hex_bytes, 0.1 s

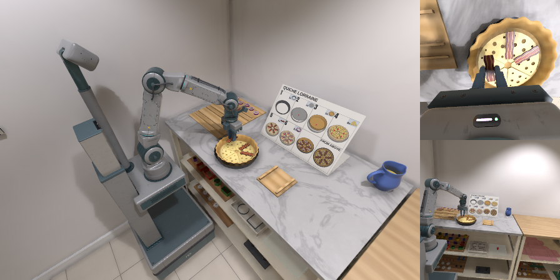R 44 748 869, 0 100 1, 60 1 -80, 21. Base. Camera 820, -7 65 75, 99 10 0

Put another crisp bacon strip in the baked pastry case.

72D89C8107FE7F9808D5C800800800
